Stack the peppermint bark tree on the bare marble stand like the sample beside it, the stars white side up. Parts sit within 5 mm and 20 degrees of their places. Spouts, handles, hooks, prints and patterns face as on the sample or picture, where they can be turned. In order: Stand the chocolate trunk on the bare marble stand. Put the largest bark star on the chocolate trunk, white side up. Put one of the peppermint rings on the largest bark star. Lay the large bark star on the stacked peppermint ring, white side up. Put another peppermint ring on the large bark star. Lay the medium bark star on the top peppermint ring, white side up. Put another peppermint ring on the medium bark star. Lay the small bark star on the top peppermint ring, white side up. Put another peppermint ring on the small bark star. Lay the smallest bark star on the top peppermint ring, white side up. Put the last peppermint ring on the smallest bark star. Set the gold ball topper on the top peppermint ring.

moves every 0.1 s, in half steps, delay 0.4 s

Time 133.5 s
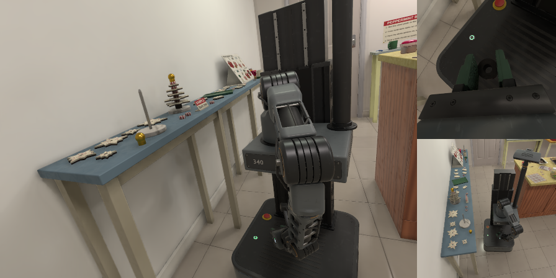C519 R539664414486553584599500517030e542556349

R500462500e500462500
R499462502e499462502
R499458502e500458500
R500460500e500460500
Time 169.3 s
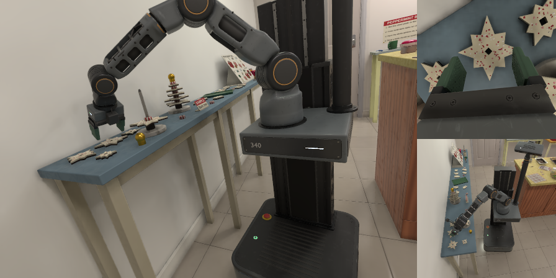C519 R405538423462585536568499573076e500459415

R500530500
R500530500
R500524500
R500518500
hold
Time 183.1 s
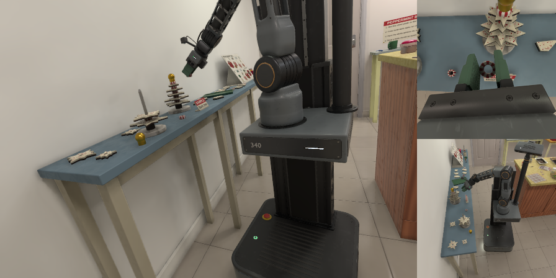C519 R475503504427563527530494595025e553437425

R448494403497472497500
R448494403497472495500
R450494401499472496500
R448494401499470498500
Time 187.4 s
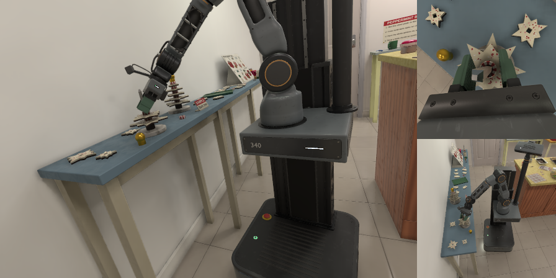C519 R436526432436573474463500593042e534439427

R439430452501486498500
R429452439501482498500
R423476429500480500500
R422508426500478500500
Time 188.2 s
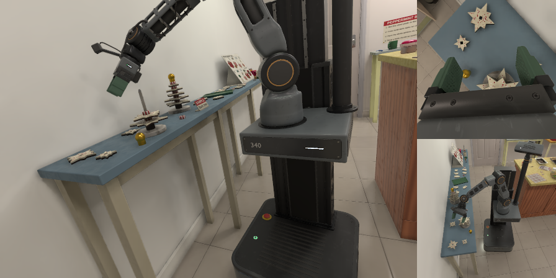C519 R421507420441573466451500587087e528441425

R436580458499490502500
R443584462499492502500
R450582470
R468562480
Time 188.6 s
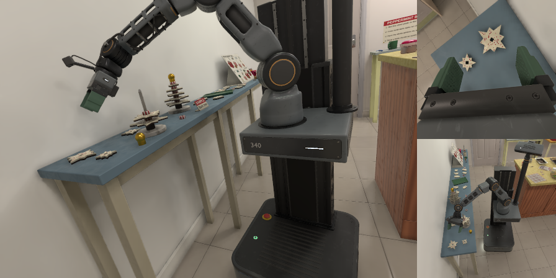C519 R405514406447574458439501579087e510451423

R484538491
R494518498
R498508499500500500500
hold
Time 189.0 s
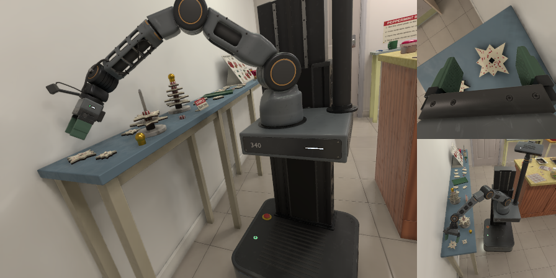C519 R391532397450574455433501575087e495464421

hold
R500510500
R499522502
R499530502500498500500
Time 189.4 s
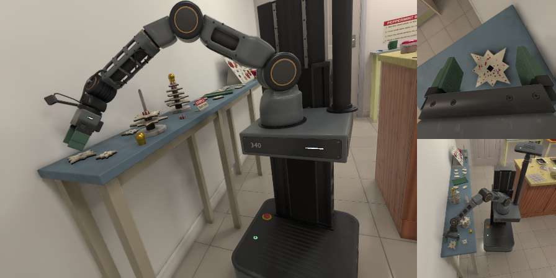C519 R389537395449573455433500575087e492468420

R499530502
R500524500
R500518500
hold
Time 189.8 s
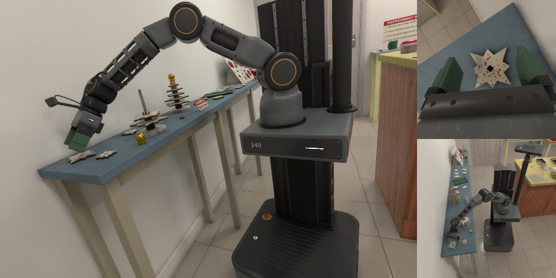C519 R389539395450573455433501575087e492468420

R500502500
hold
hold
R500500500500500500485
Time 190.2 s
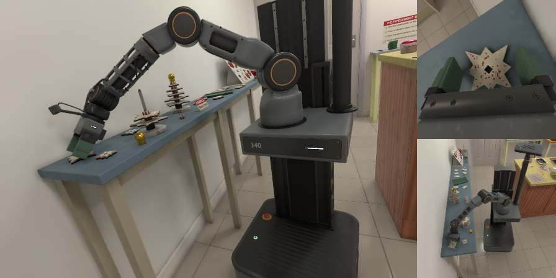C519 R389545395450573454433500574087e490471420

hold
hold
hold
hold
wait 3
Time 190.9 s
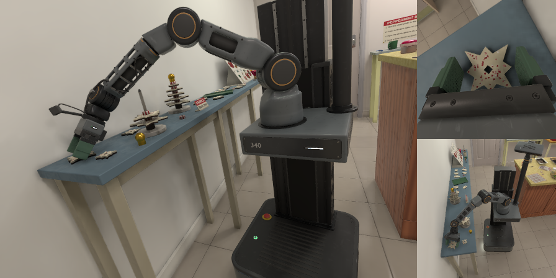C519 R389545395450573454433500574080e490471420

R500492500
R502480501
R512456508
R526436516500498500500
R545424530500496500500
R557422538500494500500
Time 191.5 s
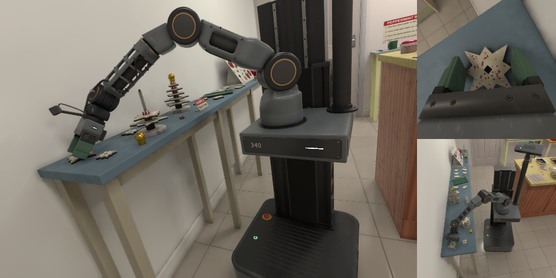C519 R389545395450573454433500574073e490471420

R564422544500492500500
R565424547500490500500
R565424549501488498500
R563422548501486498500
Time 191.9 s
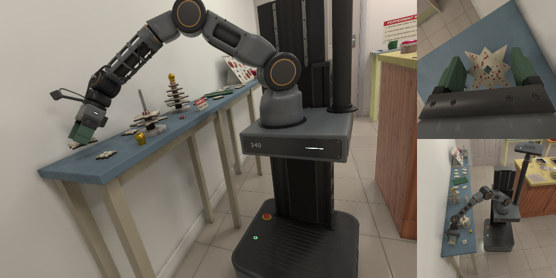C519 R394533399450573453432500573073e497462422

R563422548500486500500
R564426551500486500500
R569438556501486498500
R576456560501488498500
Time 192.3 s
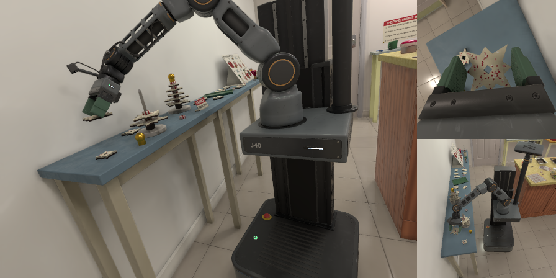C519 R408516408453573450427500569073e510450426

R577482557500490500500
R574506552500492500500
R550518536
R526520518
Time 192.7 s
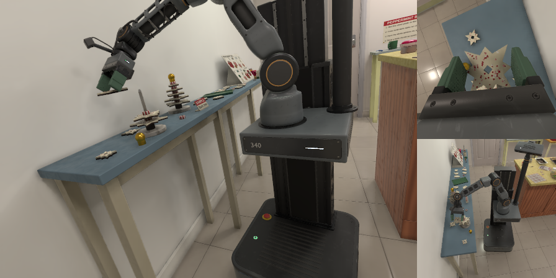C519 R419502417458573446422500562073e522444429

R509514505
R503506503
hold
hold
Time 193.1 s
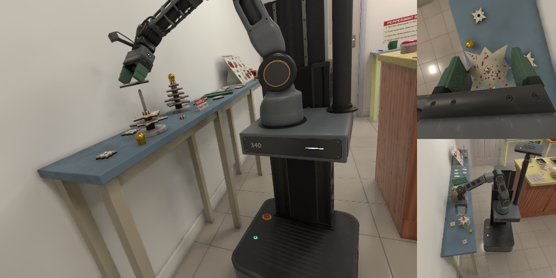C519 R436500429461573444418500557073e532440430

hold
R500502500
R502506501
R502510501
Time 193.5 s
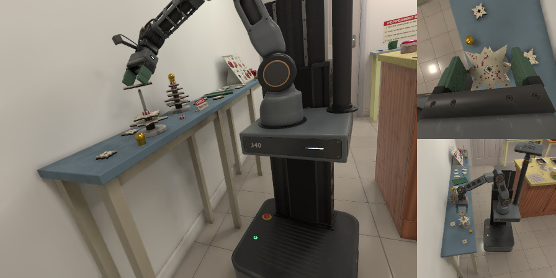C519 R437502430461573444418500557073e532440430

R499514502
R500516500
R500516500
R500520500
R500530500
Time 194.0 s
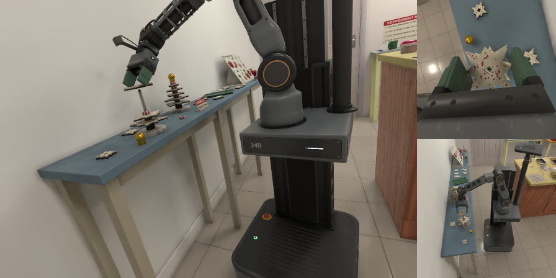C519 R437503430461573444418501557073e532440430

R500540500
R500548500
R500550500
R500544500
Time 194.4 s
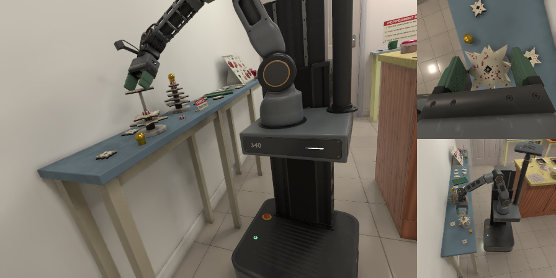C519 R437507430461573444418500557073e531441431

R502536501
R500526500
R500518500
R500512500
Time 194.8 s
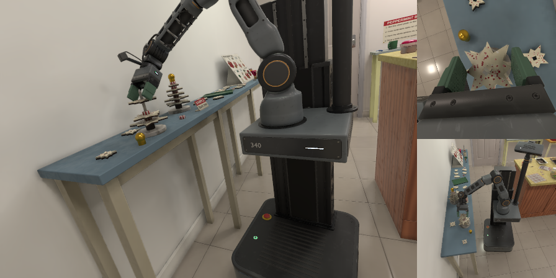C519 R437516430461573444418501557073e527442432

hold
R500502500
hold
hold
